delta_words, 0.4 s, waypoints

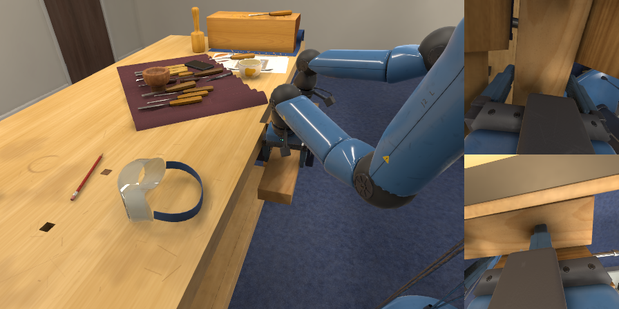R 181 499 874, -13 99 5, 31 0 95, 0. L 137 523 740, 8 96 25, 95 0 -31, 94. Camera 1253, -2 56 83, 100 3 0

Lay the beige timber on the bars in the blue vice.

R right 1 down 5 tipaway 0 open 1 L left 16 down 3 near 48 tipaway 0
